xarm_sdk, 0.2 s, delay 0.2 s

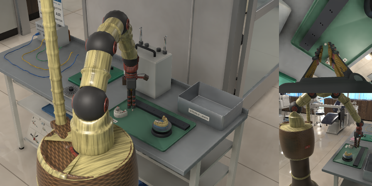R 469 519 50, 0 -1 -100, -45 -89 1, 19. Base. Camera -417 -1181 1355, 41 74 -54, 88 -48 0
arm.set_servo_cartesian([469.0, 519.4, 49.7, 179.3, 0.0, -26.7])
arm.set_gripper_position(123)
base.move(0.0, 0.0, 0.0)

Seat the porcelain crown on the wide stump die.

arm.set_servo_cartesian([469.1, 519.2, 47.5, 179.7, 0.1, -26.8])
base.move(0.1, -0.2, 0.0)
